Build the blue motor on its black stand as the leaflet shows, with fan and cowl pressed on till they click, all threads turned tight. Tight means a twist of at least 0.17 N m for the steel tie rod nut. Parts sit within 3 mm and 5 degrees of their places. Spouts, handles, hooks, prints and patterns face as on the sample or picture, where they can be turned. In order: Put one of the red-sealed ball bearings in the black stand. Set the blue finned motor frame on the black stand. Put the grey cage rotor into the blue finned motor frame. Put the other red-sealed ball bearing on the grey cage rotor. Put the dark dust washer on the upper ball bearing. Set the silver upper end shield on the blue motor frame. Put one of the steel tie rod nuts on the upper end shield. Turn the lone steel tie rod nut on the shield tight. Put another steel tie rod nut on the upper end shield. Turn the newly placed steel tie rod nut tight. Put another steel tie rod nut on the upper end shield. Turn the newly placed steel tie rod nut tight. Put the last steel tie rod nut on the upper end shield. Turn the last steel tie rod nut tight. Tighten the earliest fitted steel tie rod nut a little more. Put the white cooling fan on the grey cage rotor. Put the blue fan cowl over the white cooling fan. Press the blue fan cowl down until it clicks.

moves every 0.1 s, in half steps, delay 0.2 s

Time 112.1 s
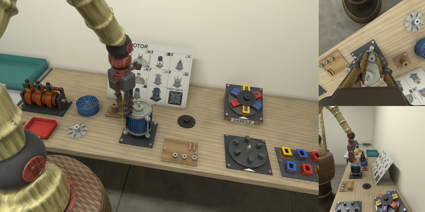C542 R472662419500600500421500561024e445512356

hold
hold
R500496496500506500495
R500496496500532500500
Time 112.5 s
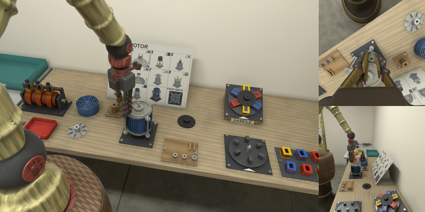C542 R472662419500600500421500561019e445512356

R500496496500562500500
R500496496500592500500
R500496496500608500500
R500496496500616500500
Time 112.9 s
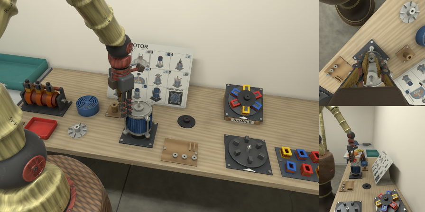C542 R472662419500600500442500581019e445512356

R500496496500618500500
R500496496500620500500
R500496496499620502500
R500496496501618503500
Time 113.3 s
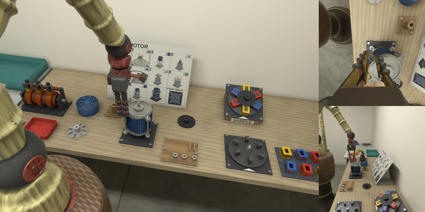C542 R472662419501600500529500596018e445512356

R499496497502618501500
R499496497500618500500
R499496497499620502500
R499496497501620503500
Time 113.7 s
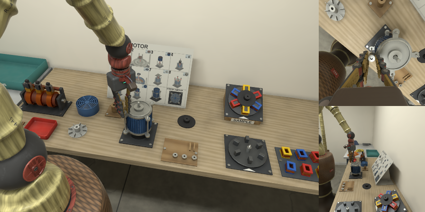C542 R472662419501600500590499543018e445512356

R499496497502618501500
R501496498500618500500
R501496498500618500500
R501496498502620501500
